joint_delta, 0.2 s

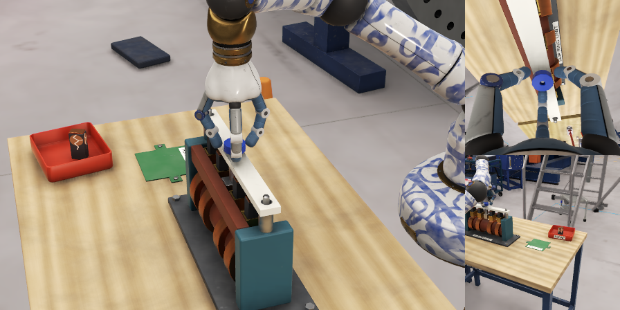R joints -146 -59 -87 70 -61 103 -96, 574 46 222, -1 0 -100, -72 69 1, 45, tips 0 -31 146, 26 15 146, -26 15 146. Torso joints 496. Camera 897 1100 832, -25 -83 -50, -95 30 -1

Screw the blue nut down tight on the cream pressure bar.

R501508489501508493224487t500505500i495498500m504498500
